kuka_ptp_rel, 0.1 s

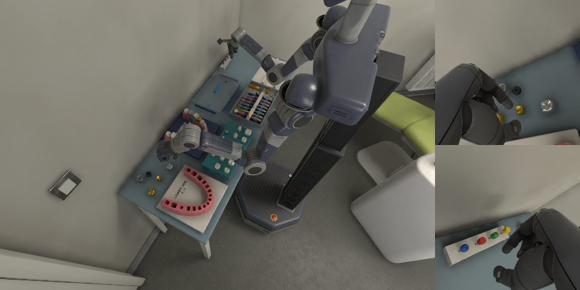R joints 9 35 10 67 -29 -70 34, 594 -415 100, -1 -4 -100, 62 -78 3, 10, tips 15 29 125, 15 64 125, 6 44 74, -10 40 66, -21 39 60. L joints 45 24 -13 101 15 -88 -12, 475 415 174, 0 0 -100, -97 -26 0, 8, tips 15 -31 124, 15 -63 125, 6 -44 75, -10 -40 66, -21 -39 60. Torso joints 711. Base. Camera 72 751 1025, 25 -48 -84, -88 -47 0

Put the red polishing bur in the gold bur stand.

R: PTP_REL {A1 1.15, A2 2.83, A3 -0.01, A4 -5.17, A5 0.89, A6 2.40, A7 -1.61}
R: GRIP(9.6)
L: GRIP(8.2)
